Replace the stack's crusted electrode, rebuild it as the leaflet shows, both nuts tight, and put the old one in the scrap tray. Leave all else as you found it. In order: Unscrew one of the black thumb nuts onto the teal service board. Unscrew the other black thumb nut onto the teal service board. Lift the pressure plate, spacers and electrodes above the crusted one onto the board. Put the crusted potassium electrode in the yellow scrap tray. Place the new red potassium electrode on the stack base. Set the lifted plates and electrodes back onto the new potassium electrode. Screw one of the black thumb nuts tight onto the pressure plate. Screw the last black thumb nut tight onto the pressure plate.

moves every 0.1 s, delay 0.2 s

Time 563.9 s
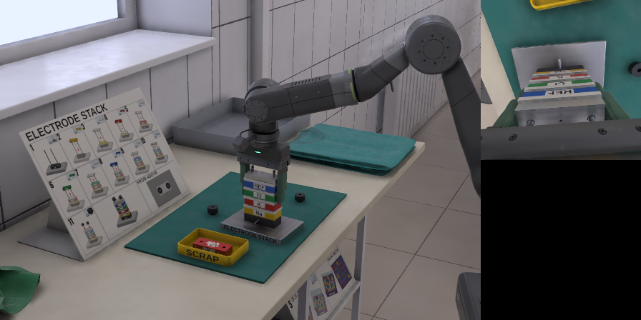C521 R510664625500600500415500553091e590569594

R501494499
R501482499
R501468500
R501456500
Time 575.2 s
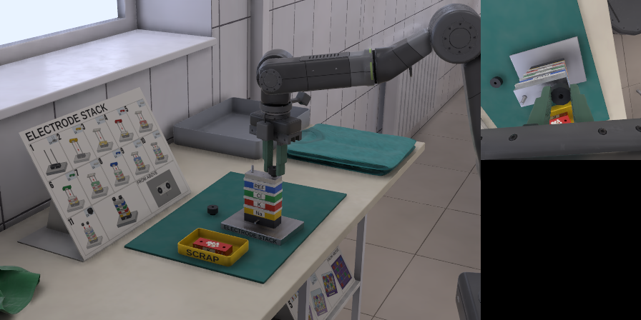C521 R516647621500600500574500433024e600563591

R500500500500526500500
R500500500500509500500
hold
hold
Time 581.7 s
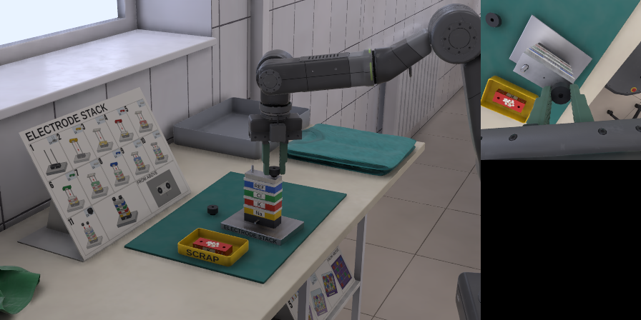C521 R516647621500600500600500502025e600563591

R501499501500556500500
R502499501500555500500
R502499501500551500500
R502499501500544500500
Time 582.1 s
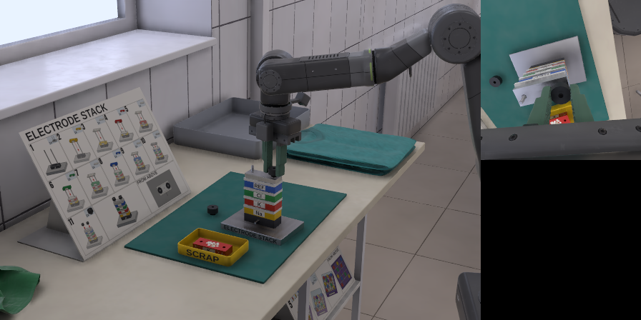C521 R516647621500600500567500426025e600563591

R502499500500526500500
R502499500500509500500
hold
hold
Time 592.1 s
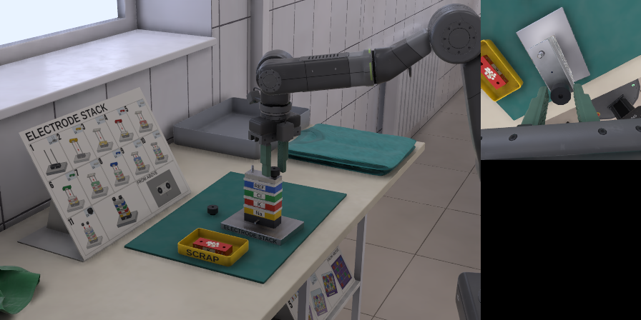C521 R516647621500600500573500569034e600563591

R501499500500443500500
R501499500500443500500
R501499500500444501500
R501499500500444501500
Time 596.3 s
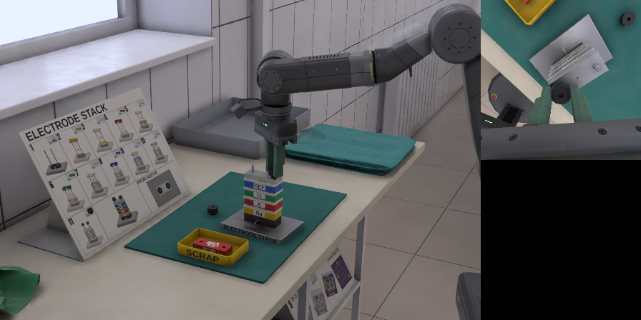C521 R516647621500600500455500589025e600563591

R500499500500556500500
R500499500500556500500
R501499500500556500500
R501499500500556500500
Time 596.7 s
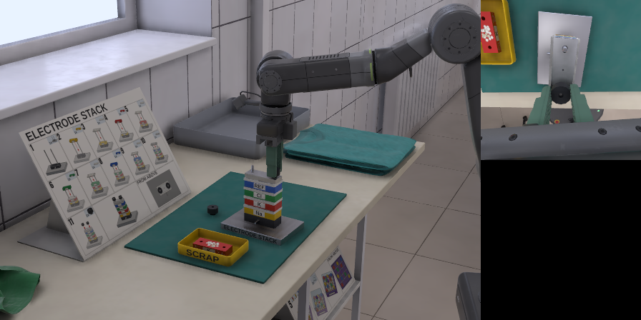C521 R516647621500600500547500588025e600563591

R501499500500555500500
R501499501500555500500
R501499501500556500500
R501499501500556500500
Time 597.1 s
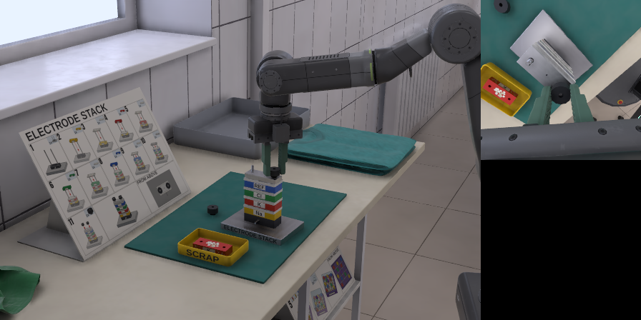C521 R516647621500600500597500523025e600563591

R501499500500556500500
R501499500500556500500
R501499500500556500500
R501499500500553500500
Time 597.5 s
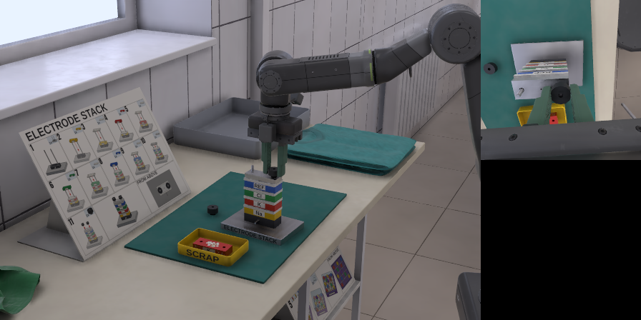C521 R516648621500600500581500441025e600563591

R501499500500548500500
R502499500500535500500
R502499500500517500500
hold
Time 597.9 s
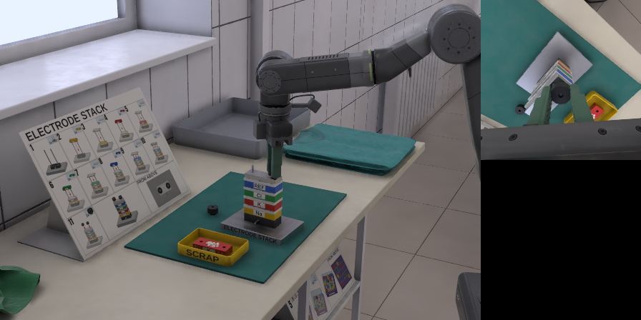C521 R516648621500600500525500403025e600563591

hold
R502499500500499500510
R502499500500499500509
hold
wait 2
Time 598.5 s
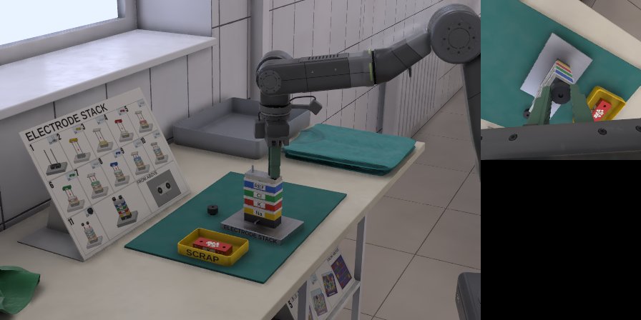C521 R516648621500600500510500400025e600563591

hold
R500500500500497500500
R500500500500482500500
R501499500500465500500
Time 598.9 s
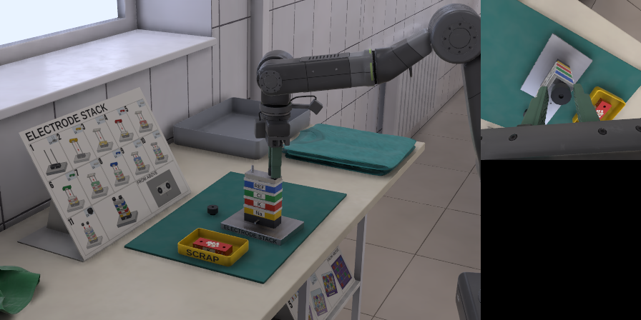C521 R517647621500600500510500401034e600563591

R501499499500454500500
R501499499500449500500
R501500500500447500500
R501500500500447500500
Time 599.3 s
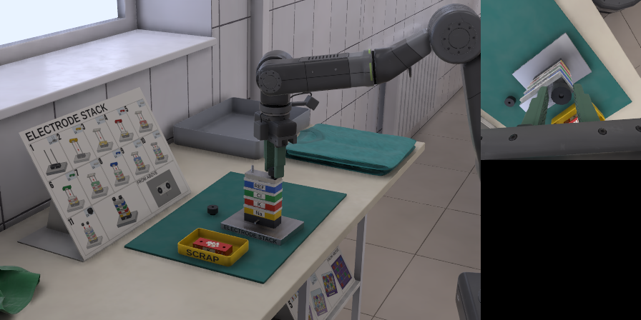C521 R516647621500600500553500415034e600563591

R501499500500447500500
R501499500500447500500
R501499500500447500500
R501499499500447500500
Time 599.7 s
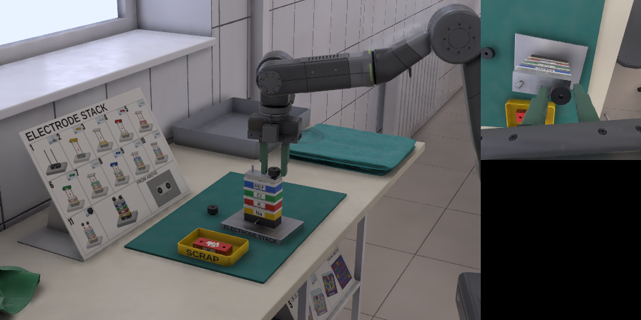C521 R516648621500600500598500481034e600563591

R501499499500447500500
R501499500500447500500
R501500500500447500500
R501500500500447500500
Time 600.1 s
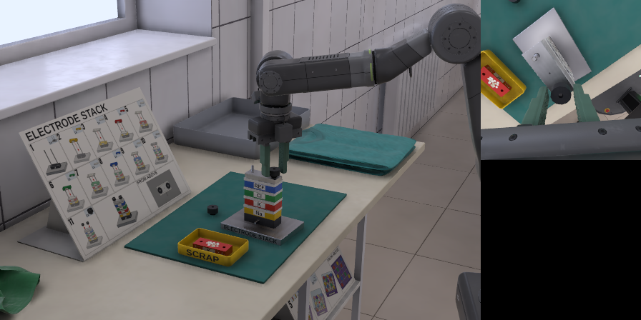C521 R516648621500600500582500558034e600563591

R501499500500447500500
R501499500500447500500
R501499500500447500500
R501499500500447500500
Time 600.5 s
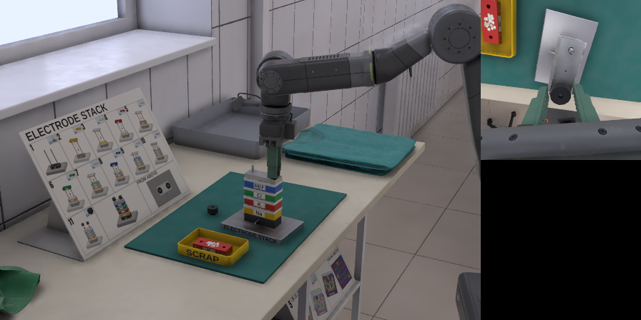C521 R516648621500600500514500599034e600563591

R501499499500447500500
R501500499500446500500
R501500500500446500500
R501499500500448500500
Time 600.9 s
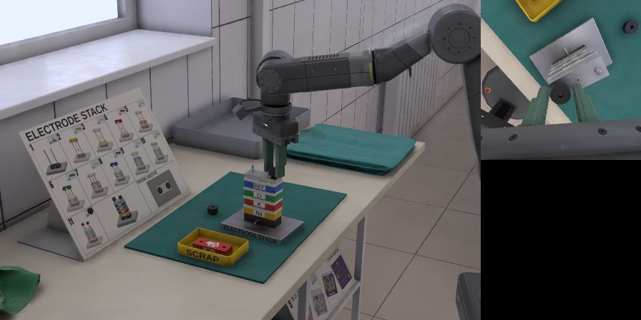C521 R516648621500600500446500584034e600563591

R501499500500452501500
R501499500500458501500
R501499500500475500500
hold
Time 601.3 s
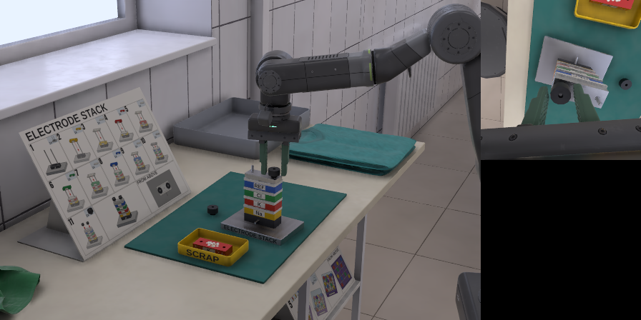C521 R516648621500600500402500520034e600563591

hold
hold
R501499500500500500493
hold
hold
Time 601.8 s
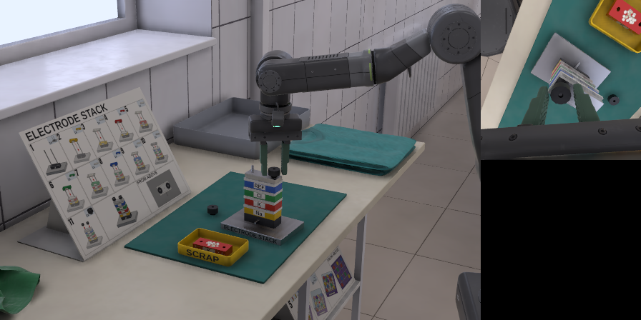C521 R516648621500600500401500489034e600563591

hold
hold
R501500499500500501493
hold
hold
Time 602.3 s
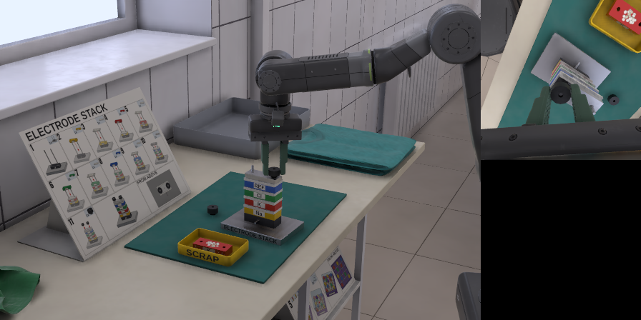C521 R516647621500600500401500489027e600563591

R501500499500503500500
R501500499501509500493
R501500499501519500504
R501500499500532500500
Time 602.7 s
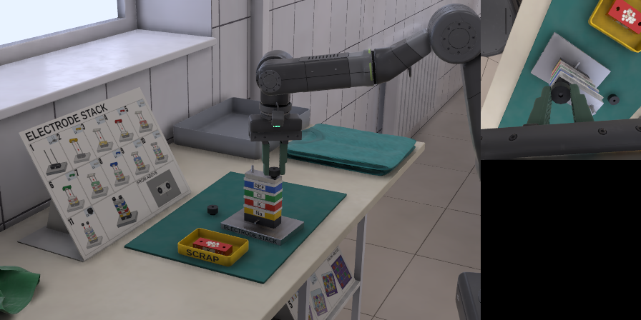C521 R516648621500600500400500491025e600563591

R501500499500543500500
R501500499500549500500
R501500499500552500500
R501500499500553500500
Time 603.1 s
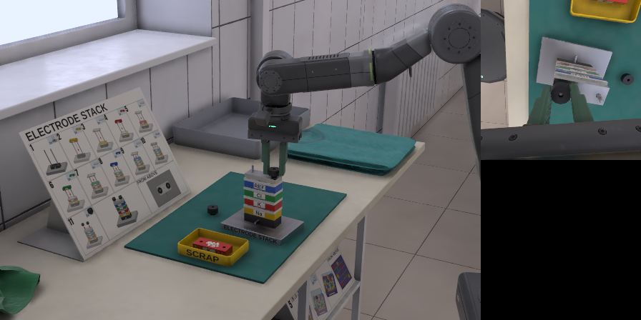C521 R516648621500600500404500527024e600563591

R500500500500553500500
R500500500500553500500
R500500500500554500500
R500500500500554500500
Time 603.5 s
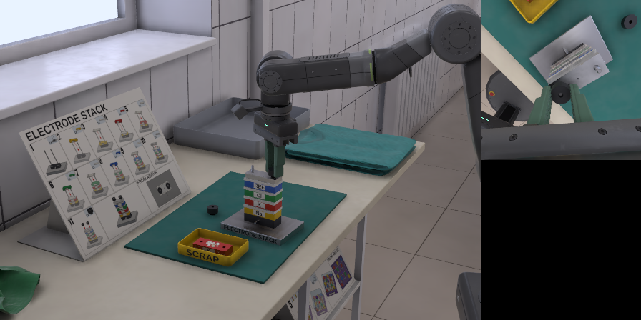C521 R516648621500600500460500592024e600563591

R500500500500553500500
R500500500500553500500
R500500500500554500500
R500500500500554500500
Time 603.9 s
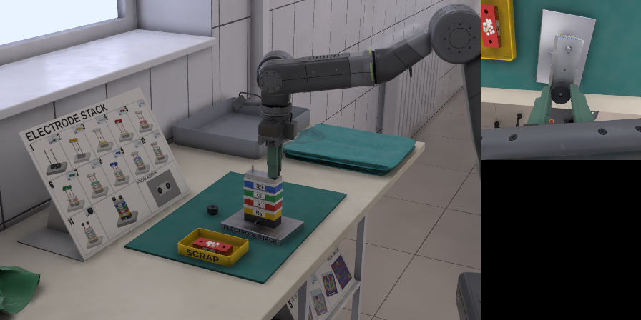C521 R516648621500600500531500595024e600563591

R500500501500553500500
R501500501500553500500
R501500501500551500500
R501500501500547500500
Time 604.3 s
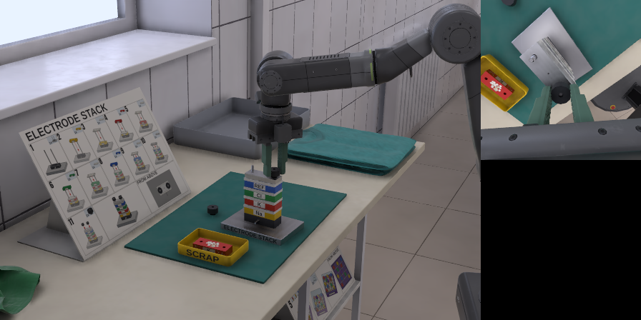C521 R516648621500600500594500534024e600563591

R501500501500542500500
R501500501500536500500
R501500501500529500500
R501500501500524500500
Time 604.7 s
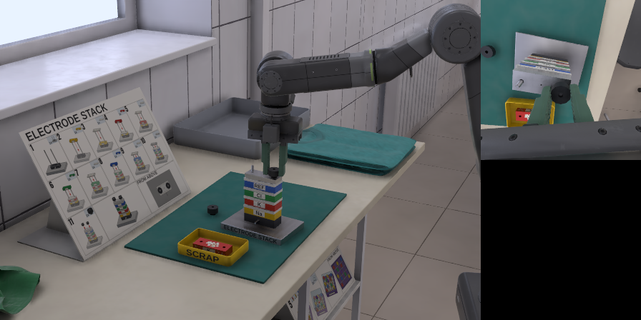C521 R516648621500600500594500465024e600563591

R501500500500517500500
R501500500500509500504
hold
hold
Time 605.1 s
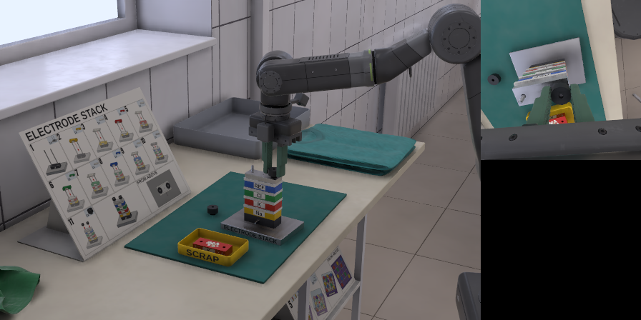C521 R516648621500600500577500437026e600563591

hold
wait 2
R501499500500506500500
R501499500500512500500
R501499500500515500500
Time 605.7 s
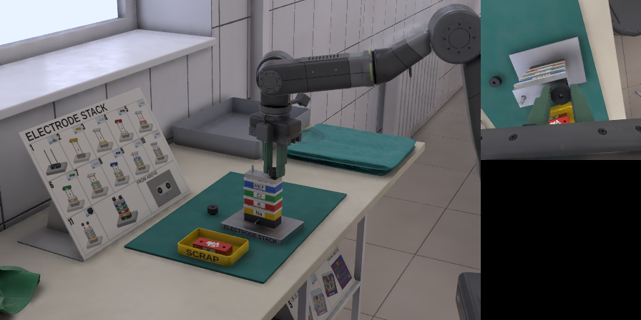C521 R516648621500600500575500434026e600563591

R501499500500514500500
R501499500500509501504
hold
hold
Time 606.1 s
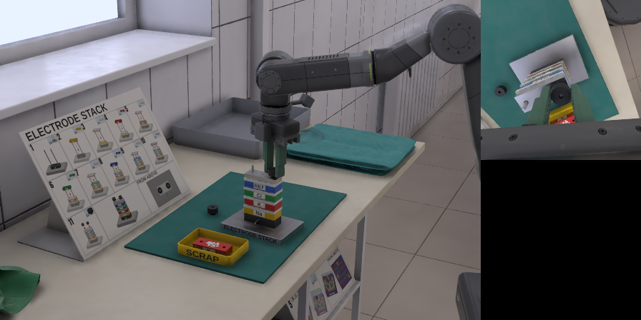C521 R516648621500600500562500421026e600563591

hold
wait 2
R501499500500507500500
R501499500500513500500
R501500500500514500500
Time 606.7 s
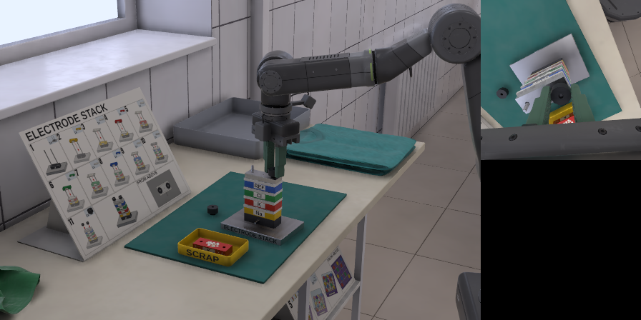C521 R516648621500600500560500420026e600563591

R500500500500513500500
R500500500500508500500
hold
hold
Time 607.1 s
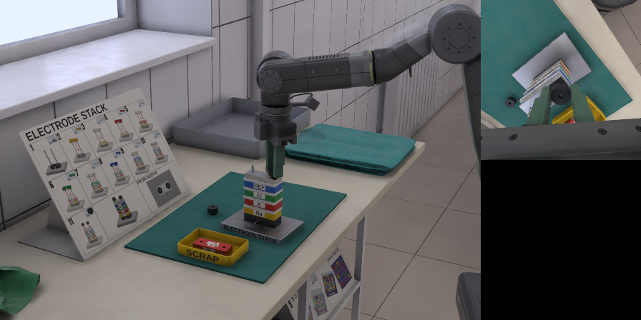C521 R516648621500600500542500409026e600563591

R501499500500506500500
R501499500500512500500
R501499500500514500500
R501499500501513500504
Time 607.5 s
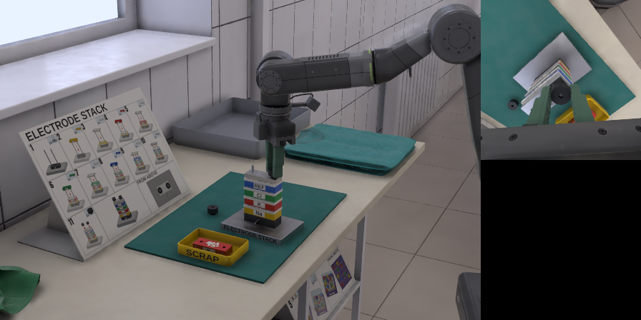C521 R516648621500600500535500406026e600563591

R501500500501508500500
hold
hold
R501500500500501500504
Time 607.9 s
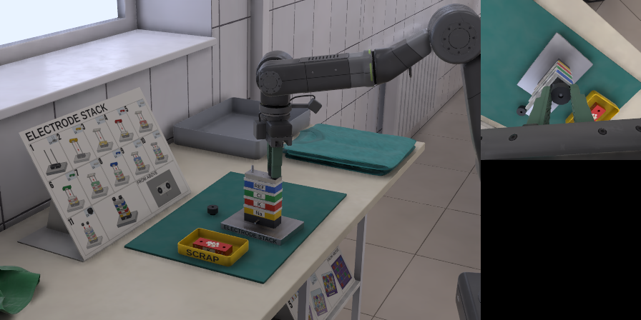C521 R516648621500600500522500402025e600563591

hold
hold
R501500500500501500510
R501500500500501500509
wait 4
R501498500500490501500
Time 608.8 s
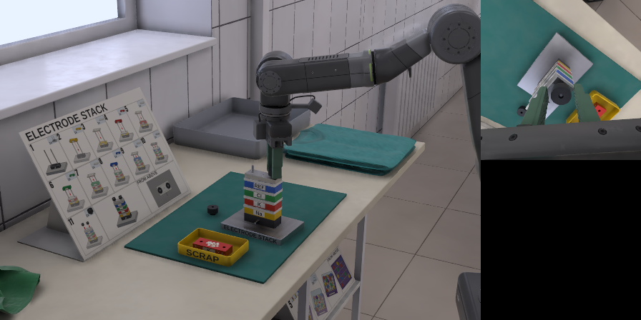C521 R516648621500600500521500402034e600563591

R501499500500472501500
R501499500500458500500
R501499499500450500500
R501499499500446500500
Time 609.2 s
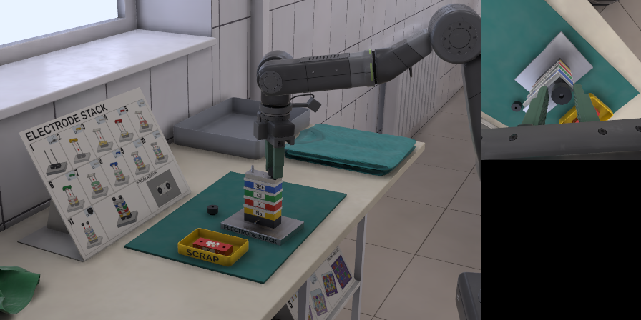C521 R516648621500600500540500408033e600563591

R501499500500445500500
R501500500500445500500
R501500500500445500500
R501499500500445500500
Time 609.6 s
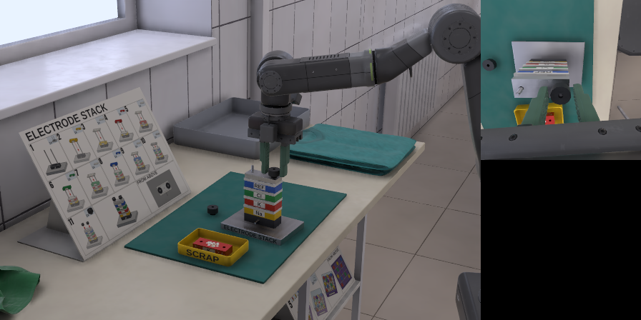C521 R516648621500600500594500465033e600563591

R501499500500445500500
R501499500500448500500
R501499499500452500500
R501499499500465500500
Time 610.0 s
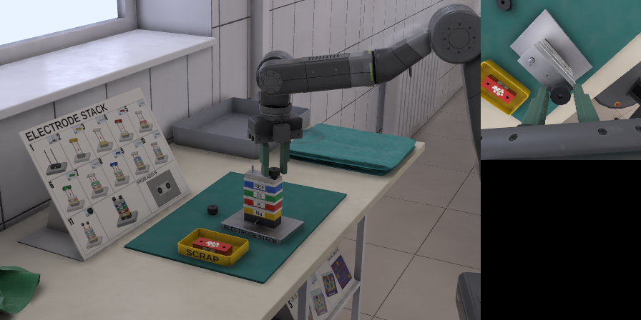C521 R516648621500600500593500537033e600563591

R501499500500484500500
hold
R501500500
hold
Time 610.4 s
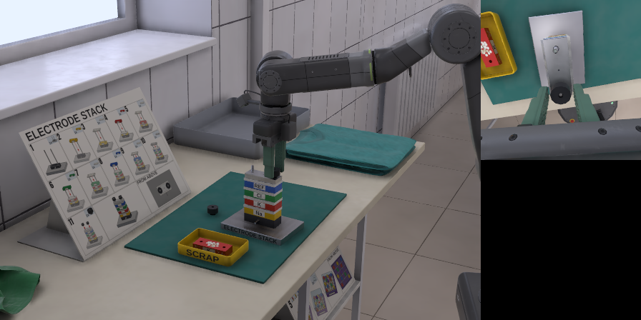C521 R516648621500600500555500584033e600563591

hold
R501499500500500500493
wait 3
R501499499501500500493
hold
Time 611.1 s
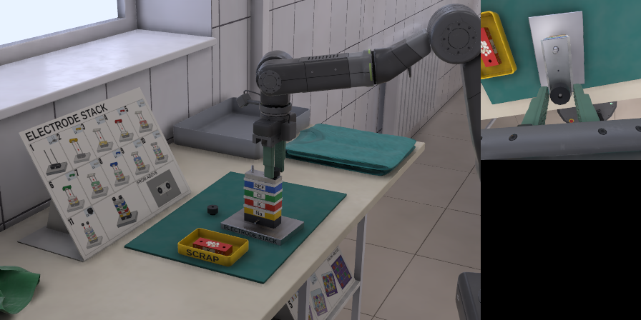C521 R516648621500600500554500584033e600563591

hold
R501499500500502500500
R501499500500505500493
R501499500500511500504
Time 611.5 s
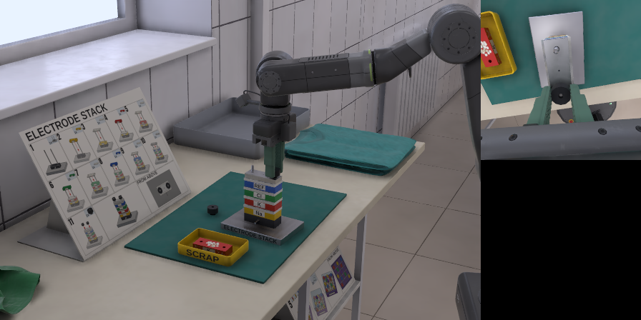C521 R516648621500600500554500584025e600563591

R501499500500517501500
R501499500500519501500
R501499500500518500500
R501499500500511500500
